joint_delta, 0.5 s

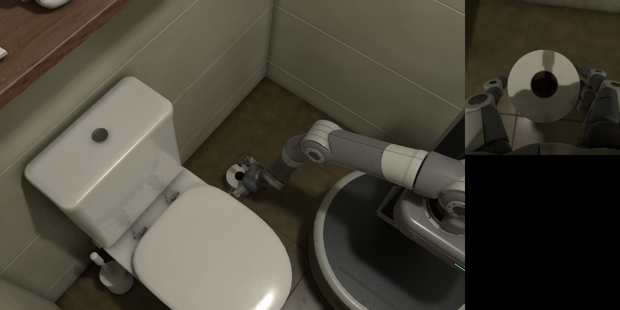R joints 87 106 0 62 5 -25 97, 92 -630 69, 3 -55 -83, -100 -6 0, 136, tips 0 -81 176, 30 78 178, 0 78 178, -30 78 178. Torso joints 436. Camera 713 -197 1765, -36 -28 -89, -62 79 1

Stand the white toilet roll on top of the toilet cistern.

R500507500488499507499482t500512500i500489500m500490500r500489500
